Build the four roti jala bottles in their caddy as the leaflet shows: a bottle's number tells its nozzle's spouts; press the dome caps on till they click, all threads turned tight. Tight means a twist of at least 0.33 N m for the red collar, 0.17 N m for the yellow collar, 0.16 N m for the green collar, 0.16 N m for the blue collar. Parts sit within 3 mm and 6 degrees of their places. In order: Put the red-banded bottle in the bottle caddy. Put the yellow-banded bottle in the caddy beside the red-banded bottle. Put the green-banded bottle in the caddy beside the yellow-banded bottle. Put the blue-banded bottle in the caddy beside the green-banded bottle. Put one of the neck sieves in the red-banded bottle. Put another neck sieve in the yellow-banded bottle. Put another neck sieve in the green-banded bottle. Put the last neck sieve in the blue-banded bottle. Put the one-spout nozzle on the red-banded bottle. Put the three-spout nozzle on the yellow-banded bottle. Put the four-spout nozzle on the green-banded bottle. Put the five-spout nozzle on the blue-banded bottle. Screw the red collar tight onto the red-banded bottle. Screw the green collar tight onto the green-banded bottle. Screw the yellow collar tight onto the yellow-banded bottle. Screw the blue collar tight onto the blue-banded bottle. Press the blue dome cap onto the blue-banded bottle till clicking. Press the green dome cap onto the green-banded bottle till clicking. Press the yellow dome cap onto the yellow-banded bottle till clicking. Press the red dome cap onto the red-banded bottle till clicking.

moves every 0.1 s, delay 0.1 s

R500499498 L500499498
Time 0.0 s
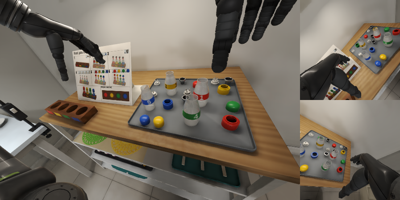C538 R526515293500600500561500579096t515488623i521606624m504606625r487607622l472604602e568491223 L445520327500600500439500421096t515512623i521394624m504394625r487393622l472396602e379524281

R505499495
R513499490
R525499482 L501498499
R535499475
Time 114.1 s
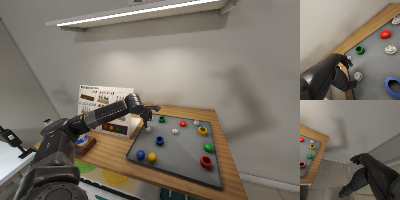C529 R593525278500600500563500578096t515488623i521606624m504606625r487607622l472604602e614526210 L487610376500600500473500404046t515484624i524423625m506423625r490460566l479461560e407573324

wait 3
L500498498
hold
L500498497
hold
hold
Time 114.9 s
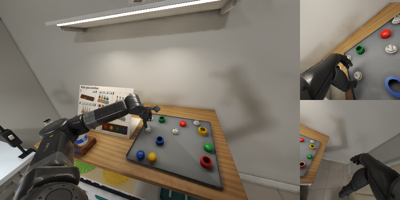C529 R593525278500600500563500578096t515488623i521606624m504606625r487607622l472604602e614526210 L487610376500600500474500404046t515484624i524423625m506423625r490460566l479461560e407573324

hold
L500510499
L500521499
L500529499
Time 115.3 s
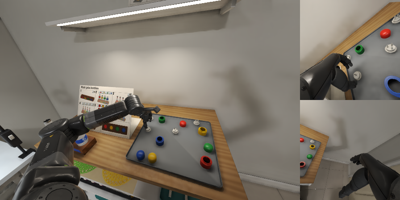C529 R593525278500600500563500578096t515488623i521606624m504606625r487607622l472604602e614526210 L487612376500600500473500404046t515484624i524423625m506423625r490460566l479461560e407573324

L500526499
L500517499
hold
hold
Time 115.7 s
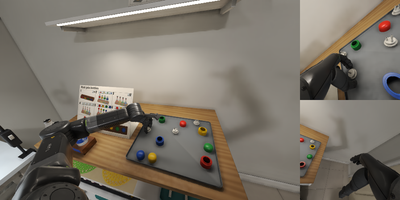C529 R593525278500600500563500578096t515488623i521606624m504606625r487607622l472604602e614526210 L487621376500600500473500404046t515484624i524423625m506423625r490460566l479461560e406575323

Lt500497500i500502500m500503500
Lt500492500i500508500m500509500
Lt500488500i500512500m500512500
Lt500489500i500512500m500512500
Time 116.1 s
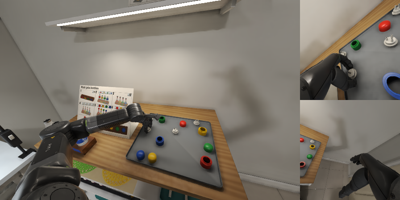C529 R593525278500600500563500578096t515488623i521606624m504606625r487607622l472604602e614526210 L487621376500600500473500404035t515478624i524428625m506429626r490460566l479461560e406575323

Lt500495500i500505500m500506500
Lt500498499i499500500m500502499
Lt500494498i499501499m500503498r500500498l500500499
Lr500500497l500500497
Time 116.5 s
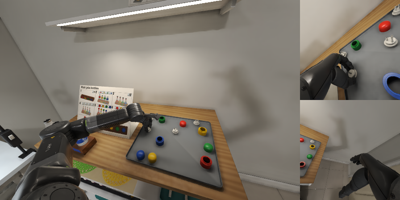C529 R593525278500600500563500578096t515488623i521606624m504606625r487607622l472604602e614526210 L487621376500600500473500404025t515474624i524434625m506434626r490460566l479461560e406575323

Lt500492498i500504499m500505498r500500497
Lr500500497
Lt501492498m500506498r500499498l501499498
Lt501491499i499503500m500507498r500499498
Lt501490498i499504499r500499498l500499498
Lt501488497m499508497r500499498
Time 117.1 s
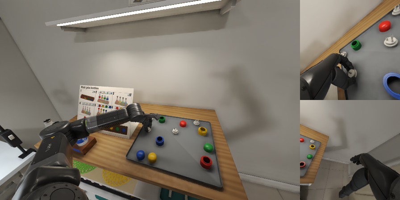C529 R593525278500600500563500578096t515488623i521606624m504606625r487607622l472604602e614526210 L487621376500600500474500404023t515473624i524436625m507434626r490459561l479460555e406575323

L500494499t501486497i500505499m499509497r500499498l500500498
L500483499
L501467497t501486496i499506498m500510496r500499498l500499498
L503452492t500489497i499505499m500509496r500499498
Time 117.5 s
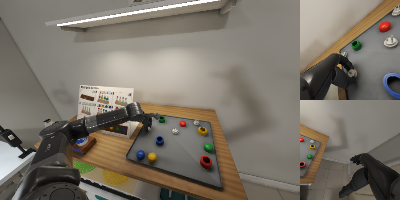C529 R593525278500600500563500578096t515488623i521606624m504606625r487607622l472604602e614526210 L486619376500600500474500404021t515472624i524437625m506434626r490458559l478459553e406575323

L505445483500499500500r500499498l500499498
L508445474t501488497m500510496e509492508
L505450467500498500500t501486496i499505498r500500499
L498453463500498500500t501484496i499506498m500511496
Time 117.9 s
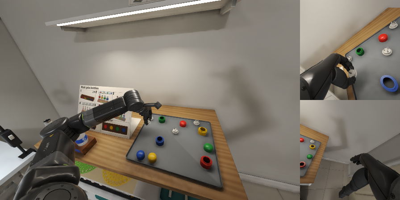C529 R593525278500600500563500578096t515488623i521606624m504606625r487607622l472604602e614526210 L488601371500600500474500403021t515472624i524437625m506435626r490457557l478458551e408572325

L482462469500497500500t501483495m500512495
L461472482500497500500
L445484495499497501500t502483495m499512495
L438490502499497501500e444446443
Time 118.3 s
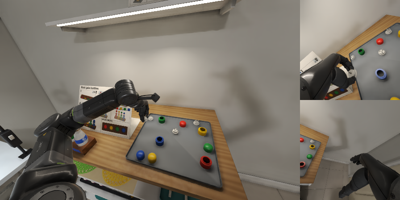C529 R593525278500600500563500578096t515488623i521606624m504606625r487607622l472604602e614526210 L482586360500600501478501403021t515472624i524437625m507435626r490457556l478458551e403566323

L438491504499497500500t501489497i499504499m499510496e453445437
L439491505500497500500e463452436
L440491505500497500500t501487497e473463440
L440492505500497500500t502485496i499505498m500511495e480474445
